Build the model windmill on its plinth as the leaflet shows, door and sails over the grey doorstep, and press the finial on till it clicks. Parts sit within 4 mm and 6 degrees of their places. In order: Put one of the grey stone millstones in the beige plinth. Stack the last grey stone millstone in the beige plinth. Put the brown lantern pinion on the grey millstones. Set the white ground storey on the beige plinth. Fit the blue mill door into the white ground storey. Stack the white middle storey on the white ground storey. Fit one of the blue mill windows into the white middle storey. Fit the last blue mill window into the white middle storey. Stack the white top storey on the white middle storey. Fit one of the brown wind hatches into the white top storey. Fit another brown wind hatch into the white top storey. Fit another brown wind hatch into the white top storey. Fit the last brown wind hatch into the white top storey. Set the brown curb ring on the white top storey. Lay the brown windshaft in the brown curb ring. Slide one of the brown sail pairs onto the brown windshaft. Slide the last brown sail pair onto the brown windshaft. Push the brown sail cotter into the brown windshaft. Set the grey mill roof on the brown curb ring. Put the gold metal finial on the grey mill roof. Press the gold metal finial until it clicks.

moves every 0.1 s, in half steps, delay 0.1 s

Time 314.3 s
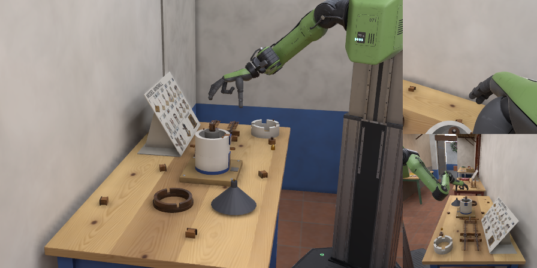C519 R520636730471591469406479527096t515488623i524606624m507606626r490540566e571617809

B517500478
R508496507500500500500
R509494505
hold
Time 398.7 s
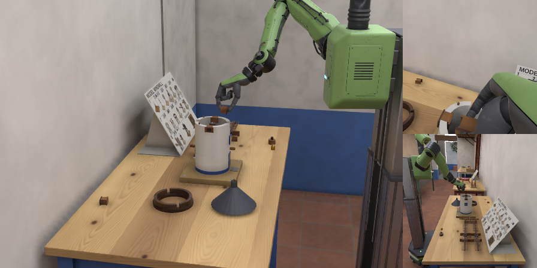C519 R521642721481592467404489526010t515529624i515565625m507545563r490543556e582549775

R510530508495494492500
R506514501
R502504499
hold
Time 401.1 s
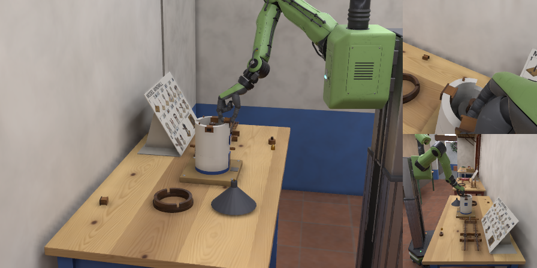C519 R523652723496596472402501520010t515529624i515565625m507545563r490543556e571547768

hold
hold
R501500502
hold
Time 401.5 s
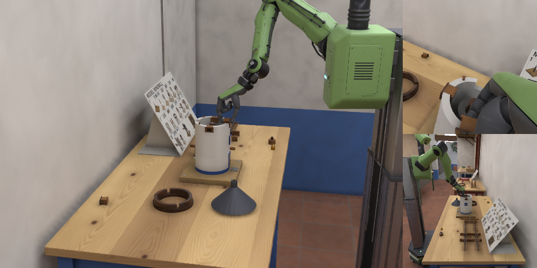C519 R523653723496597474402501520010t515529624i515565625m507545563r490543556e569546766

hold
hold
R500508500e499508498
R500518500e499516498
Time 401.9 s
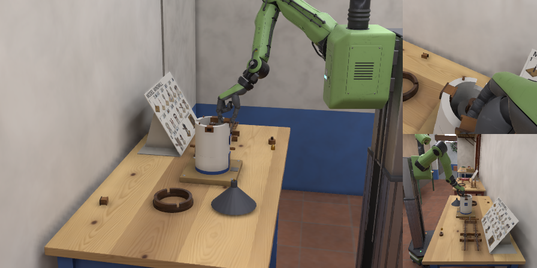C519 R523653723496597474402501520010t515529624i515565625m507545563r490543556e569546767

R500520500e499518498
R499510498e499510498
hold
hold
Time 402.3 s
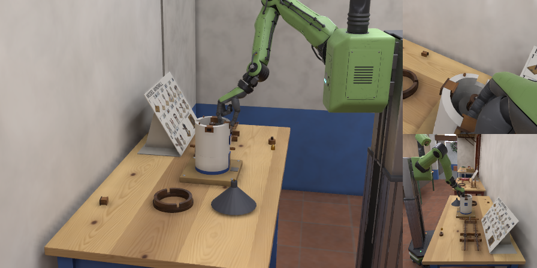C519 R523656723496597474402501520010t515529624i515564625m507545563r490543556e569549767

hold
hold
Rt501505499i501495499
Rt499500500i500500501
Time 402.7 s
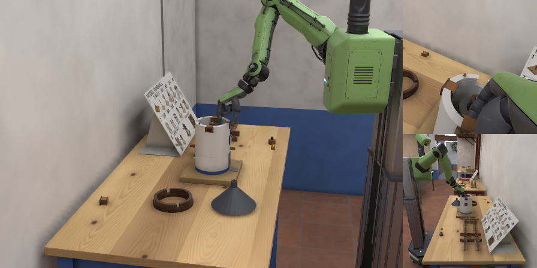C519 R523656723496597474402501520010t515529624i515564625m507545563r490543556e569549767

Rt500498500i500502500
Rt500497500i500503500
Rt500496500i500503499
Rt500494500i500505500m500499503r500499502
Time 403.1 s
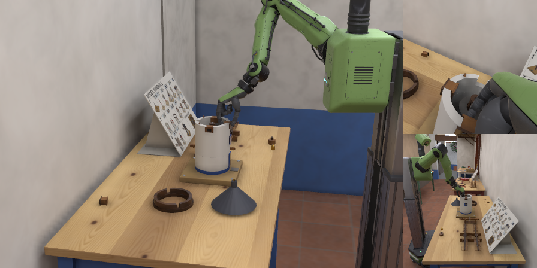C519 R523656723496597474402501520014t515527624i515567625m507545563r490543556e569549767

Ri500505500m500500506r500499505
Rm500500506r500497506
Rm500500506r500498506
R500500500t501499500m500499505r500499505
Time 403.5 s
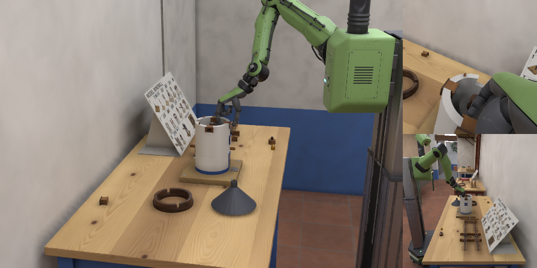C519 R523656723496597474402501520022t514521624i515572625m507544569r490540561e569549767

Rm500499504
hold
Ri500501500r500500501
hold
R500498500
R499494498499500503500
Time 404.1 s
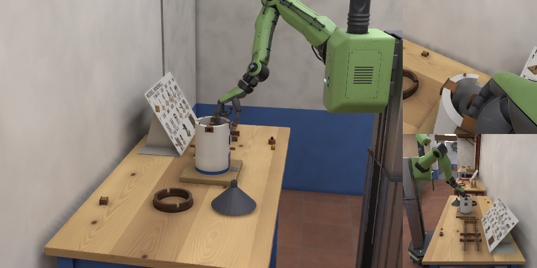C519 R523656723496597474402501520022t515521624i515573625m507543574r490540566e569549767

R501486497499500506500
R500478496500500507500
R500474496501500509500
R500476496501500509500
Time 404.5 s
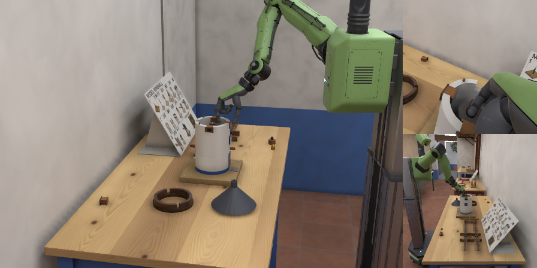C519 R522653723492596474402497520022t515521624i515574625m507543574r490540566e572549768

R498482497501500509500
R501492497
hold
hold
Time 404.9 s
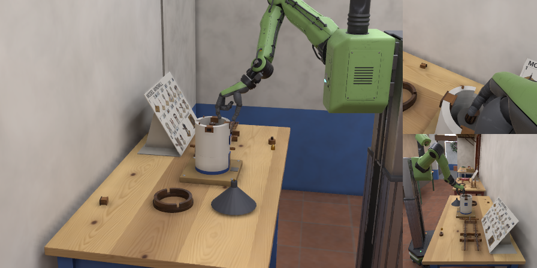C519 R522650722487596474402492520022t515521624i515574625m507543574r490540566e576549771

hold
R485488507493502504500t500498500i500501500
R471480518486504509500
R458484546483502511500
R449492573482498513500
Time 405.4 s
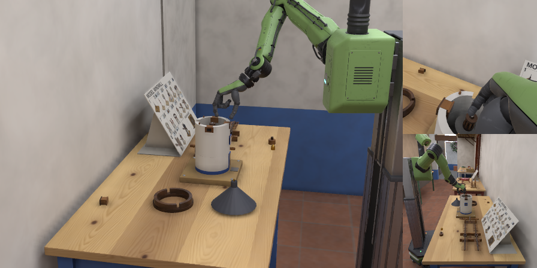C519 R519647723484594470403490522024t515520624i515574625m507543574r490540566e580551774

R446494591485496517500
R451492595486496519500
R454478593484496520500
R460462589481496519500
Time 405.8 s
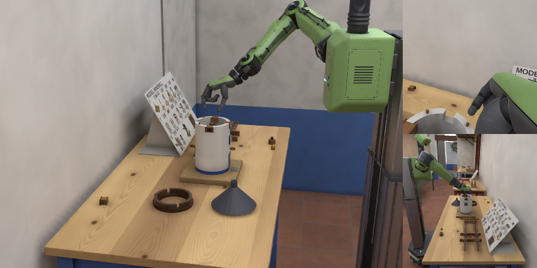C519 R507645741475587458404482521025t515519624i515575625m507543574r490540566e596566784

R464446585479498516500
R471438578478500509500
R481444567478502495500
R489460554481504481500
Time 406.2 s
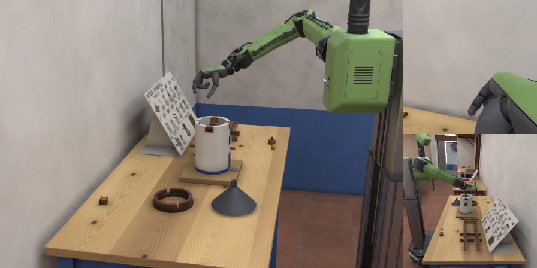C519 R498634758467577445406476522025t515519624i515575625m507543574r490540566e603573786

R494488532490504473500
R498514511499504472500
R498524501504504476500
R498522497504502483500
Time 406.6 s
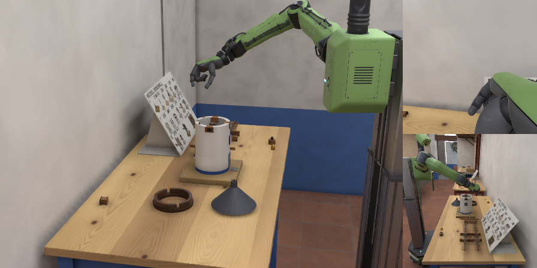C519 R497631766479577439404494526025t515519624i515575625m507543574r490540566e595564783

hold
hold
hold
B501500502
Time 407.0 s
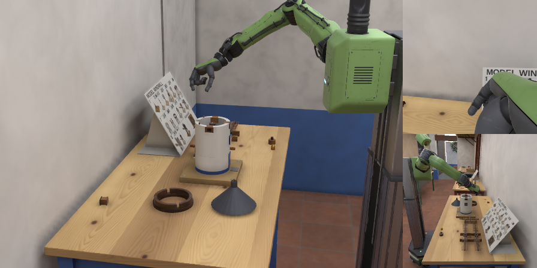C519 R497634766484579441404500527025t515519624i515575625m507543574r490540566e591560781

B503500509
R499502498 B505500521
B508500533
B511500544
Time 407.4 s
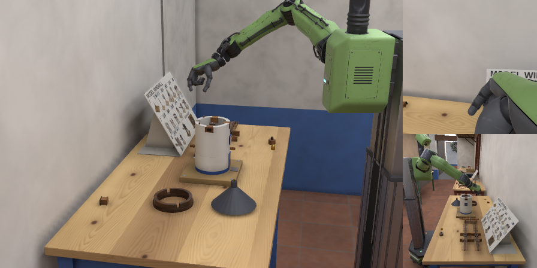C519 R494634762485579440403500524025t515519624i515575625m507543574r490540566e587561780

R495500496 B513501553
B515501561
B517501567
B518501572
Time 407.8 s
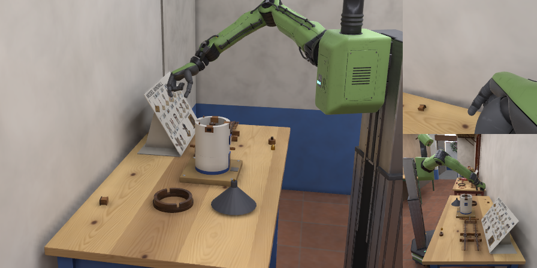C519 R474634740494579439400500509025t515519624i515575625m507543574r490540566e564560772

R499500498 B519501577
B520502579
B520502580
R499498496 B520502578
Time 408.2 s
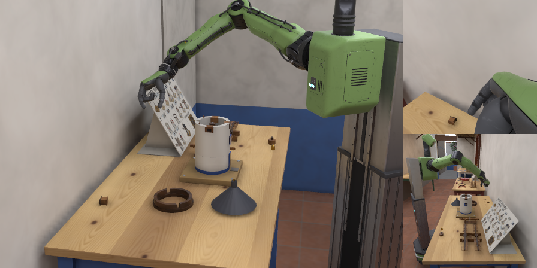C519 R452634702508579439401500487025t515519624i515575625m507543574r490540566e532560753

B519502575
B518501572
R502500500 B517501566
B515501559
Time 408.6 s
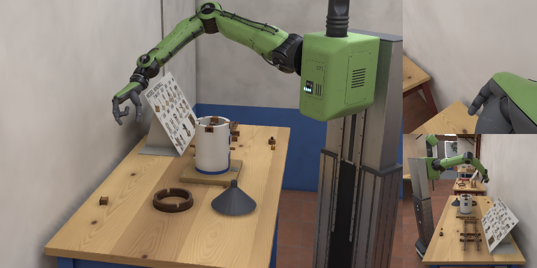C519 R438634659522579443407500464025t515519624i515575625m507543574r490540566e505560728

B513501552
B510501542
R502498502 B508501531
R501498504 B505501520
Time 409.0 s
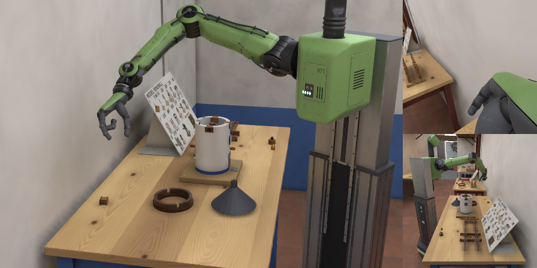C519 R435634628531579447413500450025t515519624i515575625m507543574r490540566e490560707

B502500510
R499500504500502500500
hold
hold
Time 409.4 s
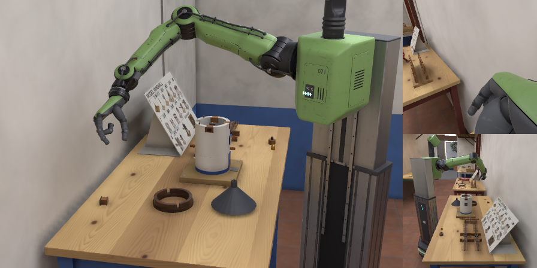C519 R435634621533579448415500447025t515519624i515575625m507543574r490540566e487560701

hold
hold
R500504500
R502516501e500516500
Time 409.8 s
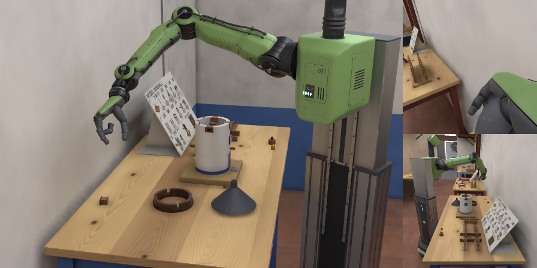C519 R435634621533579448415500447025t515519624i515575625m507543574r490540566e487560702

R500530500e500532500
R499542498e500542500
R499550498e500546500
R501556498e500548500
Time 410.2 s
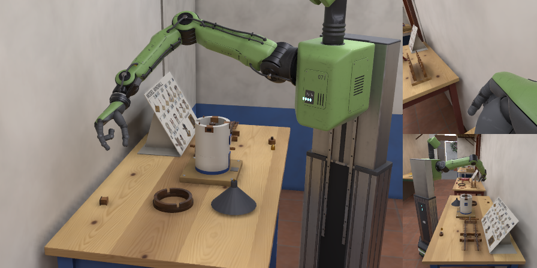C519 R435640621532579448415500448025t515519624i515575625m507543574r490540566e487566702

R500550500e500546500
R498546499e500544500
R499546498e500544500
R499546498e500544500
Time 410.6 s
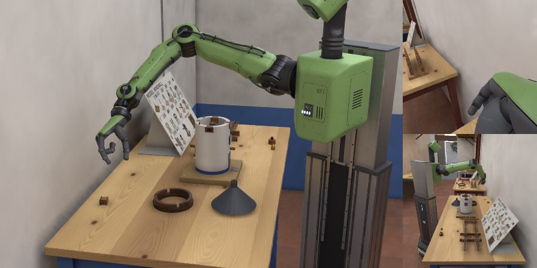C519 R435651622532579448415500448025t515519624i515575625m507543574r490540566e487577702

R499546498e500544500
R499546498e500544500
R499546498e500544500
R499546498e500544500
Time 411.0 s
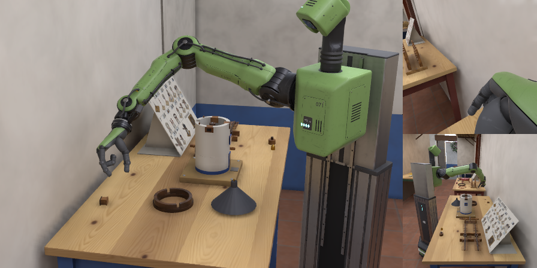C519 R435661622532579448415500448025t515519624i515575625m507543574r490540566e487587702

R499542498e500544500
R499532498e500540500
R498518499e500524500
R500506500
